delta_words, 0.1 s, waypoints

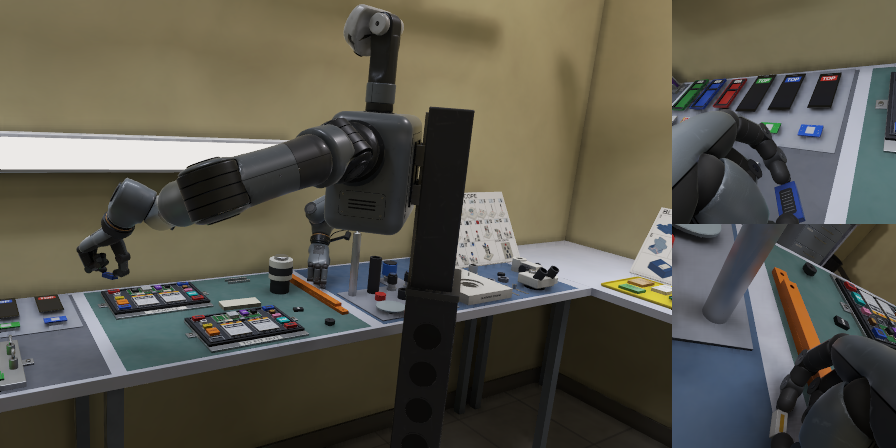R -5 585 1749, 0 100 0, -8 0 -100, 8, tips 17 28 108, 25 61 109, 6 44 75, -13 40 67. L -471 414 1206, 9 98 19, 96 -4 -26, 13, tips 17 -25 108, 26 -65 109, 6 -45 64, -14 -43 56. Base. Camera 588, 2 21 98, 100 -8 0

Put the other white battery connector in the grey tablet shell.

R ccw 1 open 1t500498500i500499500r500500500 L right 0 close 13t502494498i499507497m500500500r500500500 B500500500
